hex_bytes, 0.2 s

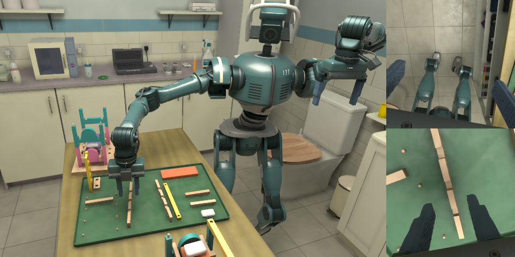R -194 613 727, 0 100 0, 99 0 16, 42. L 438 285 778, 0 100 0, -99 0 -11, 110. Base. Camera 691, 2 45 89, 100 -4 0

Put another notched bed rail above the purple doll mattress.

7F98028118008008009EB800800800800800800000800800800
